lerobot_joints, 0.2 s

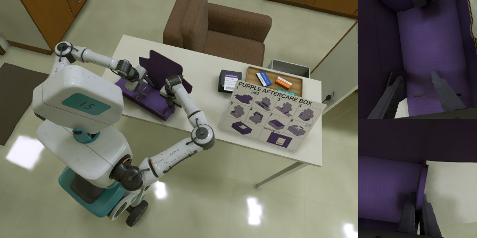R joints 107 28 -104 94 -76 83 -120, 476 -113 26, 0 0 -100, 5 -100 0, 9. L joints 95 36 -89 112 -101 75 -11, 491 66 40, 33 -22 -92, -94 -6 -33, 59. Torso joints 274. Base. Camera -35 -457 1165, 38 22 -90, 59 -81 5
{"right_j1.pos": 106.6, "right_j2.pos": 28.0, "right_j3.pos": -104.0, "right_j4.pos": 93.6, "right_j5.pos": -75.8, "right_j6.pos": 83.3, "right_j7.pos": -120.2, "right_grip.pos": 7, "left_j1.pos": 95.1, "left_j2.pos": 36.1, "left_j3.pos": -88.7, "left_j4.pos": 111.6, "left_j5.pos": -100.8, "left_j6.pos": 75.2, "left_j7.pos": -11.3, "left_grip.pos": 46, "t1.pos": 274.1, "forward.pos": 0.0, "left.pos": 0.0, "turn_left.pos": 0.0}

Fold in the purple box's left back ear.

{"right_j1.pos": 106.6, "right_j2.pos": 28.1, "right_j3.pos": -104.0, "right_j4.pos": 93.7, "right_j5.pos": -75.7, "right_j6.pos": 83.3, "right_j7.pos": -120.5, "right_grip.pos": 1, "left_j1.pos": 96.7, "left_j2.pos": 36.7, "left_j3.pos": -86.6, "left_j4.pos": 111.4, "left_j5.pos": -95.7, "left_j6.pos": 77.7, "left_j7.pos": -12.3, "left_grip.pos": 47, "t1.pos": 274.2, "forward.pos": 0.2, "left.pos": -0.1, "turn_left.pos": 0.0}
